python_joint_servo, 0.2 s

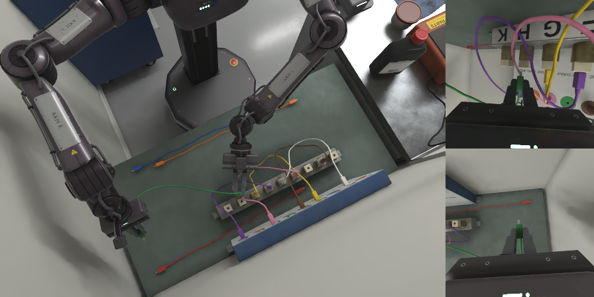R joints 120 64 -124 77 -61 9 -75, 611 -476 229, 42 0 -91, 0 -100 -1, 12. L joints 79 3 -120 76 11 -46 103, 630 -170 123, 84 -44 -30, 47 88 0, 12. Torso joints 737. Base. Camera 685 -252 1143, -19 9 -98, 44 90 0
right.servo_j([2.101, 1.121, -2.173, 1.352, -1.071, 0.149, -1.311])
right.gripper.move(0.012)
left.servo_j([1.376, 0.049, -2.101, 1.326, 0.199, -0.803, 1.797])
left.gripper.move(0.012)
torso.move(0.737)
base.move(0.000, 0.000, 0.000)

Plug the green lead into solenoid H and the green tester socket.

right.gripper.move(0.000)
left.servo_j([1.364, 0.039, -2.094, 1.277, 0.195, -0.769, 1.797])
left.gripper.move(0.000)
